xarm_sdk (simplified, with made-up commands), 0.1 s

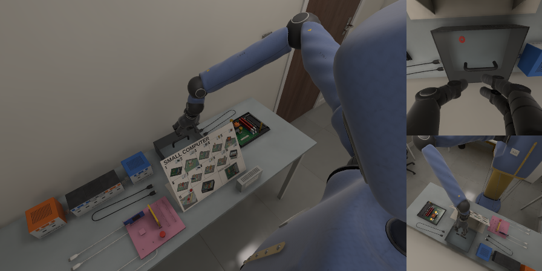R 845 -251 201, 43 -1 -90, 18 98 7, 26, tips 0 -25 176, 15 23 178, -15 23 178. Base. Camera 135 196 1065, 52 -42 -74, -65 -76 -3
arm.set_servo_cartesian([844.8, -251.2, 201.4, 175.4, 25.1, 167.7])
arm.set_gripper_position(144)
arm.move_thumb(0.0, -24.9, 176.3)
arm.move_index(15.2, 23.4, 177.6)
arm.move_middle(-15.2, 23.2, 178.0)
base.move(0.0, 0.0, 0.0)

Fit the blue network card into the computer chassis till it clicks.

arm.set_servo_cartesian([840.7, -196.8, 200.6, 181.4, 24.8, 182.2])
arm.set_gripper_position(146)
arm.move_thumb(0.0, -25.2, 176.4)
arm.move_index(15.2, 23.4, 177.4)
arm.move_middle(-15.2, 23.9, 177.7)
